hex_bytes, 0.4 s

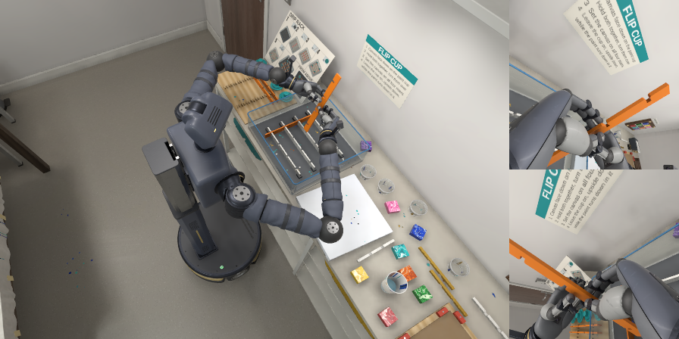R 283 1005 877, -46 1 89, 84 32 43, 1, tips 15 39 125, 24 55 126, 7 55 126, -9 41 57, -21 40 52. L 281 976 903, 48 -1 -88, -83 -34 -45, 11, tips 15 -34 124, 24 -59 126, 6 -60 125, -10 -43 56, -22 -42 51. Base. Camera 1274, 0 87 50, 100 0 0

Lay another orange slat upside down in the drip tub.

800800800800800800FFF80F7F17FD8008008008008008007FF80D7F57F88107F0800800800800800800D167FF80C8008007E87FF8007EE7FF80281684680280E830800800800
